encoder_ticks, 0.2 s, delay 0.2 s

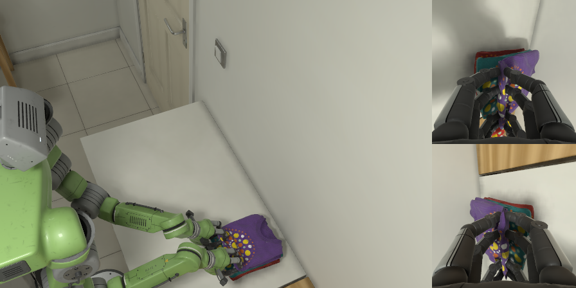R joints 4 -20 27 99 158 75 -26, 552 -231 104, 68 -5 -73, -73 -4 -68, 2, tips 18 -9 147, 18 8 146, -18 7 144, -18 -11 147. L joints -45 1 29 72 129 82 25, 552 -114 103, 67 -6 -74, 74 5 67, 2, tips 19 5 146, 18 -12 146, -18 -11 146, -18 6 147. Torso joints 751. Base. Camera 141 -774 1658, 29 53 -79, 90 -43 5
2090,1818,2358,3180,3850,2901,1753,2,18,-9,147,18,8,146,-18,7,144,-18,-11,147,1541,2055,2378,2870,3515,2977,2333,2,19,5,146,18,-12,146,-18,-11,146,-18,6,147,751,0,0,2048

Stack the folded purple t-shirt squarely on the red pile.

2091,1809,2349,3180,3858,2884,1757,0,18,22,128,18,-32,117,-18,-29,120,-18,32,117,1534,2050,2372,2868,3513,2973,2344,0,18,-23,128,18,27,120,-18,30,117,-18,-35,116,751,0,0,2048
